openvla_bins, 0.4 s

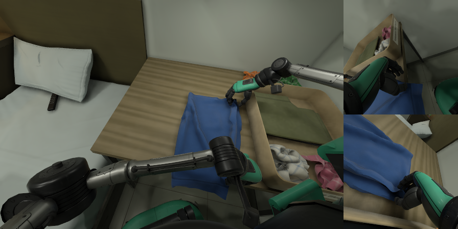R 309 -54 648, 5 66 75, -93 -24 27, 26, tips 15 26 124, 21 68 126, 4 67 125, -13 68 121, -27 70 109. L 202 213 424, -5 63 77, -99 6 -11, 29, tips 15 -25 125, 21 -69 125, 4 -69 125, -12 -70 122, -27 -72 110. Base. Head -20 43. Camera 1267, 5 -63 -78

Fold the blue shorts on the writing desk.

126 101 95 128 128 128 69 128 128 128 128 128 128 128 128 128 128 128 128 128 128 128 126 96 108 132 140 110 74 128 125 128 128 130 128 128 130 128 128 130 128 128 130 128 128 128 128 128 128
